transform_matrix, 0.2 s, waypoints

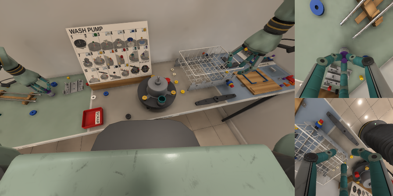R 440 -431 250, 0 1 -100, -44 90 0, 45, tips 0 -31 146, 27 15 147, -26 15 146. L 493 627 59, 0 0 -100, 35 94 0, 12, tips 0 15 147, 11 -7 147, -13 -7 146. Base. Camera 95 -2 556, 53 -2 -85, -4 -100 0
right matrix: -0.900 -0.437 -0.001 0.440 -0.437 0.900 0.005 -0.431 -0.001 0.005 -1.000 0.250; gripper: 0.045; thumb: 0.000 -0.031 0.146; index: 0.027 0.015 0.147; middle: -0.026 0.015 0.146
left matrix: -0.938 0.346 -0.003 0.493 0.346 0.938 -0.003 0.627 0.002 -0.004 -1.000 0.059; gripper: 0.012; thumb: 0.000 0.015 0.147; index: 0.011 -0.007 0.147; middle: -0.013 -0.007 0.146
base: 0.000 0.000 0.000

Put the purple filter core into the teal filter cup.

right matrix: -0.899 -0.437 -0.001 0.440 -0.437 0.899 0.005 -0.431 -0.001 0.005 -1.000 0.250; index: 0.026 0.016 0.147
left matrix: -0.937 0.350 -0.004 0.493 0.350 0.937 -0.004 0.622 0.002 -0.005 -1.000 0.087; gripper: 0.000; thumb: 0.000 0.004 0.141; index: -0.002 0.001 0.138; middle: 0.001 0.001 0.138
